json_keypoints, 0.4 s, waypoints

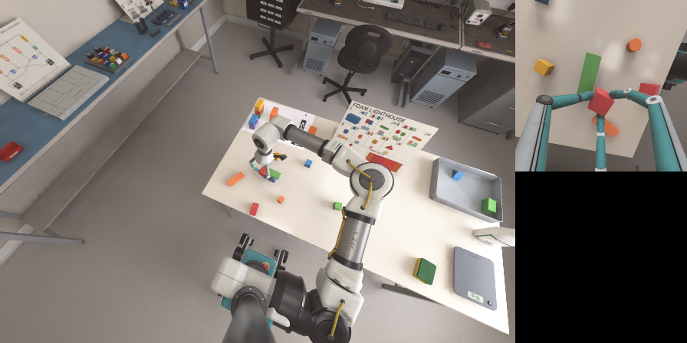R 499 141 143, 0 0 -100, -95 32 0, 35, tips 0 -22 199, 21 12 199, -22 12 199. Camera 130 20 989, 38 16 -91, 38 -93 0
{"arm": {"points": [499.4, 141.1, 263.3, 524.9, 132.0, 143.3, 472.9, 149.7, 143.4], "thumb": [0.0, -22.0, 198.8], "index": [21.1, 11.7, 199.5], "middle": [-22.4, 12.0, 199.2]}}

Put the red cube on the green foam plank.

{"arm": {"points": [538.4, 143.1, 247.8, 558.3, 141.4, 127.8, 518.3, 145.2, 127.8], "thumb": [0.0, -16.7, 197.7], "index": [10.7, 7.2, 196.5], "middle": [-12.5, 7.8, 196.8]}}
